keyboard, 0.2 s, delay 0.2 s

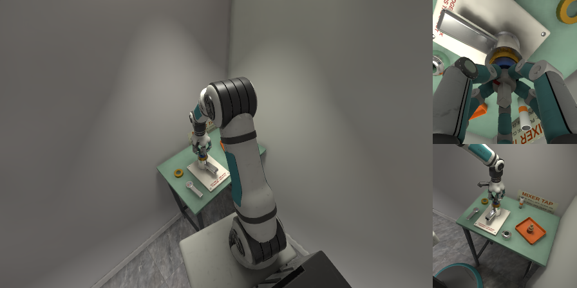R -85 710 597, 0 100 0, -41 0 91, 24, tips 0 -21 146, 19 -6 146, 11 16 146, -12 16 146, -19 -6 146. Base. Head -26 47. Camera 887, 0 74 68, 100 0 0

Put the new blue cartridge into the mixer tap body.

> a1 f3 x15
